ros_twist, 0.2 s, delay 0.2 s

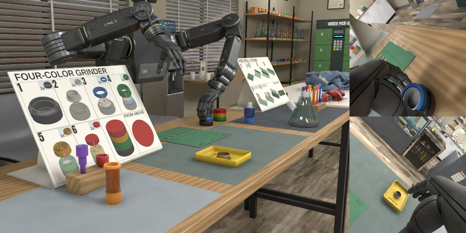R 456 -341 247, 0 0 -100, 100 0 0, 81, tips 13 -10 103, 18 89 104, 3 89 105, -11 90 102, -24 88 86. L 375 30 38, -1 0 -100, 26 96 0, 45, tips 13 -10 105, 18 -68 106, 3 -68 106, -10 -65 102, -23 -66 92. Base. Camera 1129 -1309 319, -55 81 -18, 83 56 0

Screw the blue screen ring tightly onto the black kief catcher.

right_twist: {linear: {x: 0.000, y: 0.000, z: 0.000}, angular: {x: 0.00, y: 0.00, z: 0.00}}
right_gripper: {position: 0.081}
right_thumb: {thumb_x: 0.000, thumb_y: 0.000, thumb_z: 0.000}
right_index: {index_x: 0.000, index_y: 0.000, index_z: 0.000}
right_middle: {middle_x: 0.000, middle_y: 0.000, middle_z: 0.000}
right_ring: {ring_x: 0.000, ring_y: 0.000, ring_z: 0.000}
right_little: {little_x: 0.000, little_y: 0.000, little_z: 0.000}
left_twist: {linear: {x: 0.000, y: 0.000, z: 0.000}, angular: {x: 0.00, y: 0.00, z: 0.00}}
left_gripper: {position: 0.028}
left_thumb: {thumb_x: 0.009, thumb_y: -0.084, thumb_z: -0.020}
left_index: {index_x: 0.000, index_y: 0.040, index_z: -0.006}
left_middle: {middle_x: -0.002, middle_y: 0.026, middle_z: -0.006}
left_ring: {ring_x: 0.000, ring_y: 0.000, ring_z: 0.000}
left_little: {little_x: 0.000, little_y: 0.000, little_z: 0.000}
cmd_vel: {linear: {x: 0.000, y: 0.000}, angular: {z: 0.00}}
